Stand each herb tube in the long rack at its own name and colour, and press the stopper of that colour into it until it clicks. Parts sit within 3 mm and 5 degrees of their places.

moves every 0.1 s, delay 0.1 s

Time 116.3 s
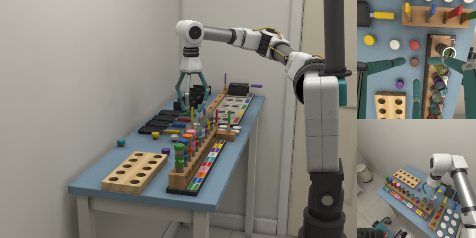C517 R513622678500600500576500435052t500468700i528516700m472516700e594562715

R501558517501482500500
R501548509500482500500
R501535503500483501500
R501519500500489501500
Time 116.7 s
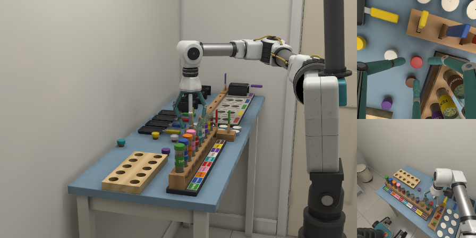C517 R513640683500600500588500453052t500468700i528516700m472516700e596569716

hold
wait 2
R501499498
hold
R501505498t500506500i495497500m505497500
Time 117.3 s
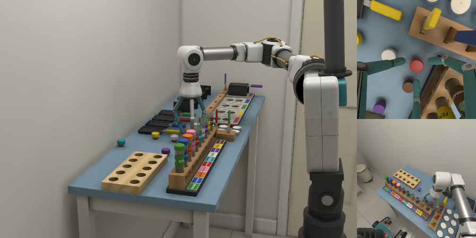C517 R514642683500600500590500457052t500468700i528516700m472516700e597570716

R500516498t500511500i490494500m510494500
R501520498t500512500i489494500m511494500
Rt500502500i499499500m502499500
R501505499t500511496i486492495m514492495
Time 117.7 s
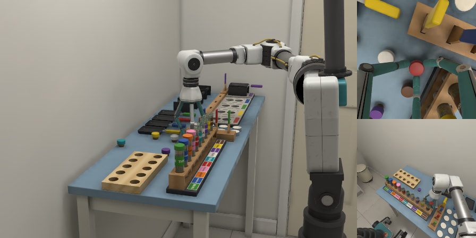C517 R514648683500600500590500457031t500478700i519511699m481511700e596571716

Rt500526490i468482485m532481485
R500495498t500540482i452473473m548472472e501496500
R500486498t500540482i451472471m550471470
R500471496500501500500t500538483
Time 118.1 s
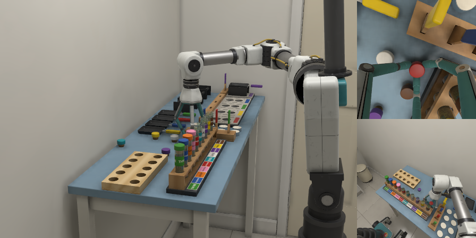C517 R513647683500600500590500457024t500483697i516510698m484510699e596570716

R501455493500504500500
R501443486501509500500
R501439478501514501500t500537484
R501441469502518501500
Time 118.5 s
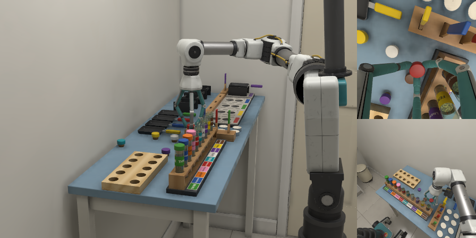C517 R514630679499600500586501449024t500483697i516510698m484510699e595565715

R502445461502520502500e484477493
R502453452502521502500e479475491
R502460445502521502500e474476489
R502470439502521502500e470477487
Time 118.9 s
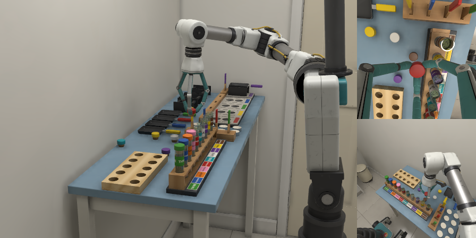C517 R514613665497600503571505430024t500483697i516510698m484510699e587557712

R502477436502521501500e464478483
R503484434502522501500e461477479
R503489432502522501500e458477475
R502497433502522502500e458478472
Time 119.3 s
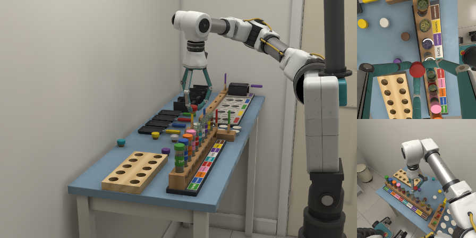C517 R515607643496600507551508414024t500483697i516510698m484510699e573548704

R501504435502521502500e457480468
R502512445502521501500
R502517463502521501500i451472471m550470469
R501516480501518501500
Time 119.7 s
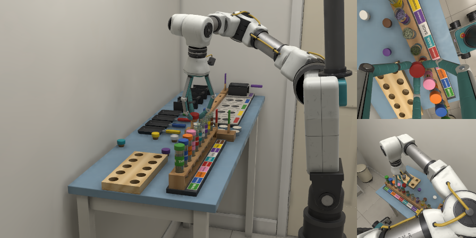C517 R515610624497599512528512405024t500483697i516510698m484510699e559542694

R501510492
hold
hold
hold
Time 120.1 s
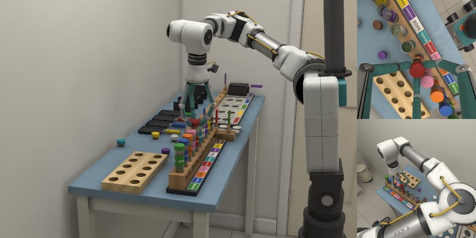C517 R515613622498599512519512403024t500483697i516510698m484510699e558542692

R501501500
R501504500
R501507500
R501509499499500500500
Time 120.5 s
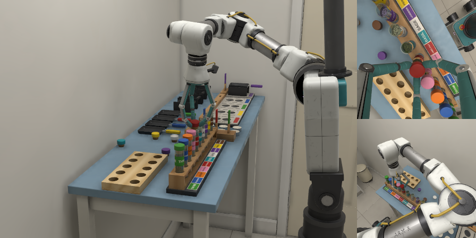C517 R515615623497599512519512403024t500483697i516510698m484510699e558543693

R501509501494500499500
R500509504489501498500t500536485i451473471
R500511504489501498500
R500512502
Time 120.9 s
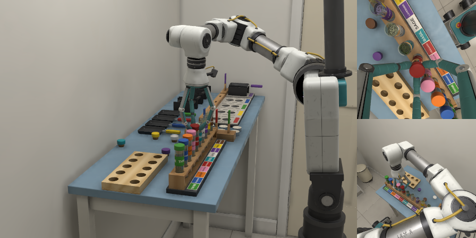C517 R515619624500600501518501402024t500483697i516510698m483510699e561548698

R501512499
R501512499
R500512499
Rt500539482i453472472m549472471
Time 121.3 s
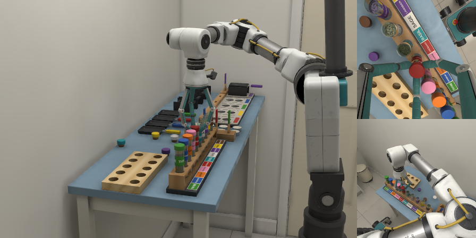C517 R515619623499600500518500402024t500483697i516510697m483510698e562550699

hold
hold
R501505500t500520493i474485489m527484489
R501500500t500499500i499500500m500499500
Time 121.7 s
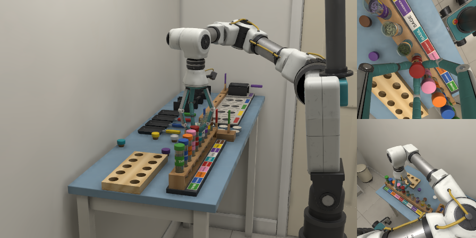C517 R515619623499600500518500402024t500483697i516510698m484510698e562550699

R501499499t500499500i500501500m499500500
Rt500499500i501500500m499500500
Rt500499500i501500500m499500500
R501497499t500498500i501501500m499500500
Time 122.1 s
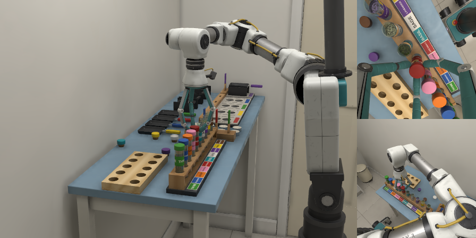C517 R515619623500600500518500402030t500480697i519511698m481511699e562550698

R500489499t500489501i508505500m491505500
R497480501t500488502i508505501
R486474510501499502500t500492502
R473473521501499504500i503501501m498501501e508491501
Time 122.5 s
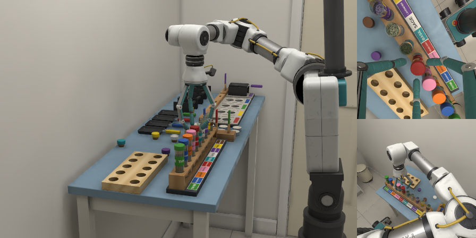C517 R514614625499600500518501402050t500468699i526516699m472516699e562548698

R460481531502499505500
R452489538502499505500
R447497541503499506500
R446501542503499506500
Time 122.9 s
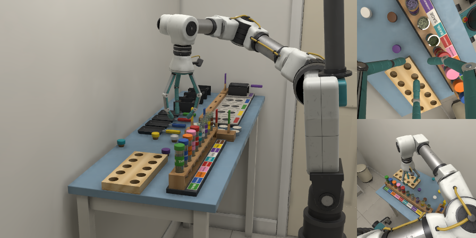C517 R498609637494600502520503402051t500468699i528516699m472516700e563547698

R446503542503499507500
R447505542503499507500
R447508542502499507500e494508499
R447511541502499506500
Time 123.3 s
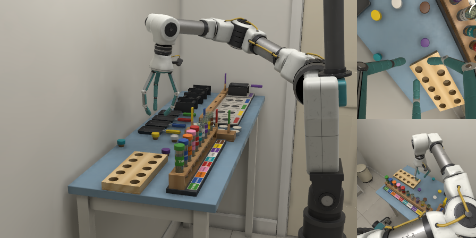C517 R478611652487599504521507402051t500468699i528516699m472516700e561550698

R448517540503499507500
R450523539503499507500
R453531537
R457537534501499503500
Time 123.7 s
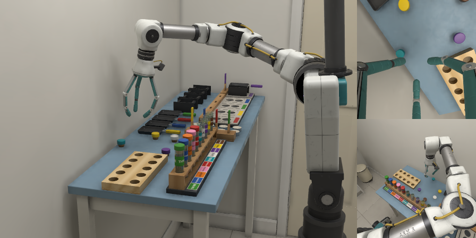C517 R460619666481598506521510403051t500468699i528516699m472516700e556554696

R464547527
R472553521501499501500
R483549512
R492537506501499501500
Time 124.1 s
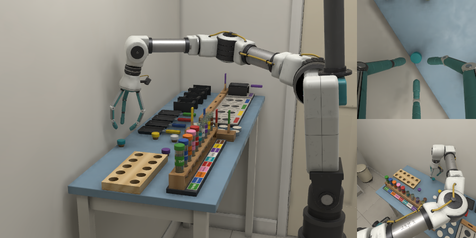C517 R449636674480598506522511403051t500468699i528516699m472516700e550563693

R498521501
hold
hold
hold
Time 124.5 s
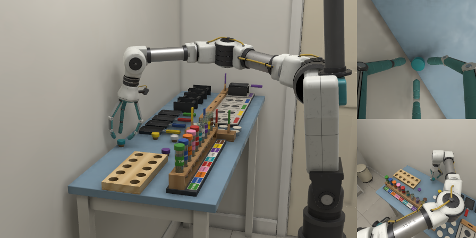C517 R448641675479598506523511403051t500468699i528516699m472516700e549566693

R500510499t500503500i498499500m503498500
R500519499t500508500i493496500m508495500
R500519499t500512500i490494500m511494500
R500510499t500512500i490494500m511494500
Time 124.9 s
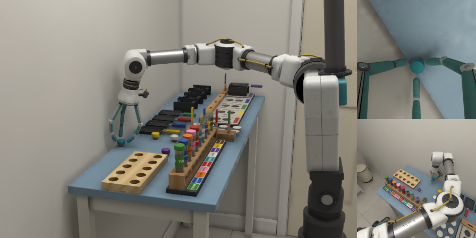C517 R448647675480598506523511403031t500479699i519511699m481511700e549568693

Rt500504499i495497499m506496498
R501497499t500516494i479488492m522487491
R502491499t500531486i461477479m539477479
R503480498t500540481i451472470m549472470
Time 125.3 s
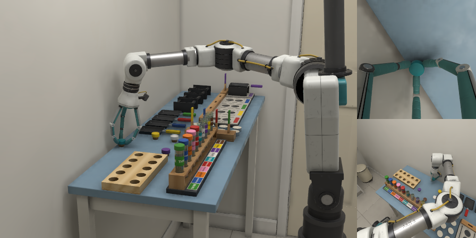C517 R448647675479598506523511403025t500482698i517510699m484509699e549569693

R508463494t500537483m548472471e506483503
R514451490i452470470e508477504
R523446485500501500500t500535485e516474508
R532447480
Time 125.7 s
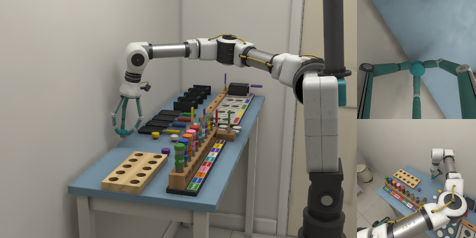C517 R452633672479598507523511403024t500484697i517511699m484510699e552561695

R541454475501501500500
R547461471502501500500
R551469468502501500500
R554475467502501500500
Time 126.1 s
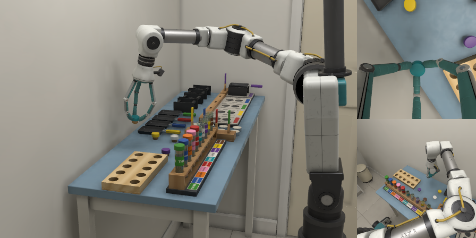C517 R466619664478597509521513403024t500484697i517511699m484510699e561554699

R556481466502501499500i451470470m549472470e523488510
R557486465503501499500e521487508
R557489464503501499500
R557492464503501500500
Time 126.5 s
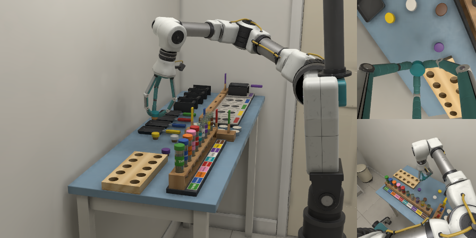C517 R486613653478597512520517403024t500484697i517511699m484510699e568549702

R558494464502501500500
R558497464502501500500
R557498465502501499500
R554498466503501499500e503487497
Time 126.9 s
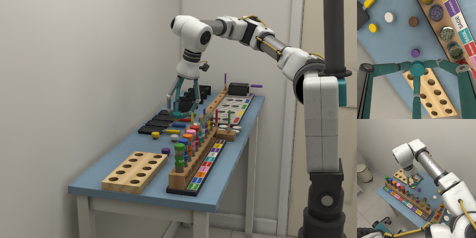C517 R506612641477596515518520404024t500484697i517511699m484510699e572546703

R544499472503501499500
R533499479503501500500
R519500488t500534485m549473470
hold
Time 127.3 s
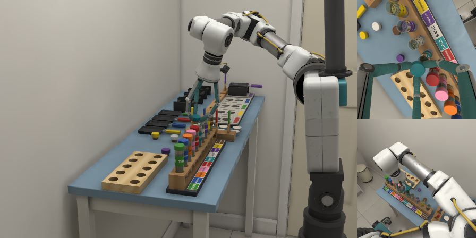C517 R518612634477595519517523404024t500484697i517511699m484510699e571542701

hold
hold
hold
R501501498
R501504498
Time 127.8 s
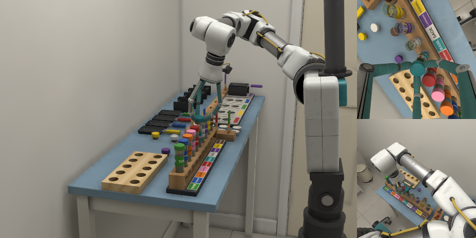C517 R519612634477596519517523404024t500484697i517511699m485510699e571542701

R501507498
R500509499499500500500
R500509502494500499500
R500509505488501498500t500533486i450470469
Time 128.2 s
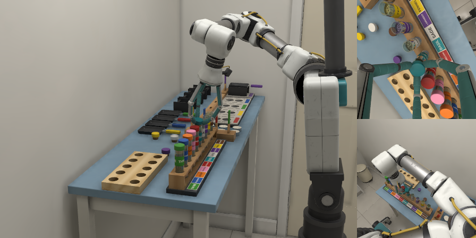C517 R519615634478596517517521404024t500484697i517511699m485510699e571544702

R500510505489501498500
R501512502493500499500
R500512499
R500512498t500534486i452471470
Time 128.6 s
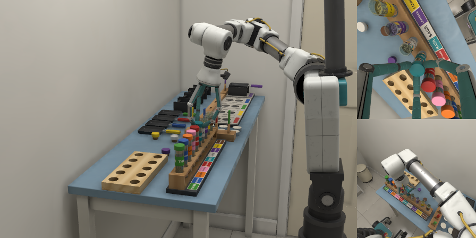C517 R519618634479598507517510402024t500482697i516510697m483508698e576550706

Rt500538483i453472473m548473471
R500510499
hold
hold
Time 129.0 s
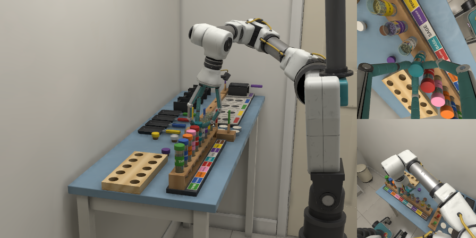C517 R519618634479598507518511402024t500482697i515510696m482507698e576550706

R500504499t500520493i476485490m527486489
R500500499t500500501i500500501m501500500
R500499499t500499500i501500500m500501500
Rt500499500i501500500m499501500
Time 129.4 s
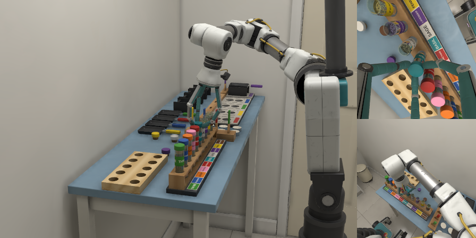C517 R519618634480598507518510402028t500479698i516511697m480507699e576550706

Rt500499499i501500500
R501497499t500498500i501501500m499501500
R500489500t500490501i509504501m492507500
R498480503t500490502i511505502m492508501
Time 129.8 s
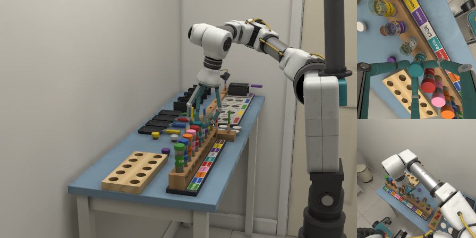C517 R519618635480598507518511402036t500475698i520513697m477510699e577550706

R494474515500500498500i508503501
R488474530499500495500i503501501e519501508
R482483547498499493500m500501500e522508510
R477493558497499493500
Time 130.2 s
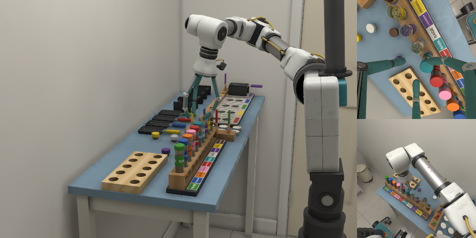C517 R515610643484599506518509402051t500468699i528516699m472516700e581549708

R475503564498499493500
R475510565498499494500
R476517564499498494500
R477524561499498494500
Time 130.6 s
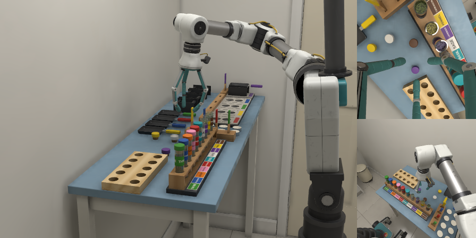C517 R507612665492600502521504402051t500468699i528516699m472516700e586555711

R479534556499499494500
R481544549499499494500e496516502
R485554538499499496500e494517501
R490557526
